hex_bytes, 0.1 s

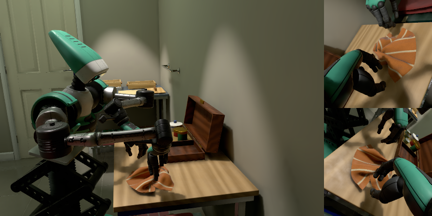R -38 470 896, 1 100 1, -21 -1 98, 26, tips 15 26 124, 24 67 125, 6 67 125, -10 40 66, -22 39 60. L -127 468 1075, 1 100 -1, -91 1 42, 31, tips 15 -24 124, 24 -70 125, 6 -70 125, -10 -40 66, -21 -39 60. Base. Camera 547, -1 24 97, 100 3 0

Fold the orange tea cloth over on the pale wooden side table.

84C7F887B800800800BA48008008008008008008008008008008008008008008008367F9884800800800AED800800800800800800800800800800800800800800800800800800
